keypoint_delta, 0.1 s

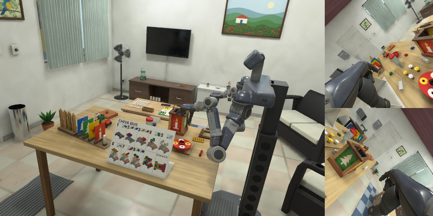R 466 665 1862, -37 88 30, -91 -40 7, 55, tips 15 -1 124, 15 94 126, 6 44 74, -10 40 66, -22 39 59. L 169 588 1332, -33 93 13, 74 34 -58, 59, tips 15 4 124, 15 -97 125, 6 -44 74, -10 -40 66, -21 -39 59. Base. Camera 906, 2 37 93, 100 -6 0

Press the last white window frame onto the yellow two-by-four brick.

R500500500504502500496498500t500500500i500500500m500500500r500500500l501500500 L493519544505502509499495513t500500500i500500500m500500500r499500500l500500500 B500500500
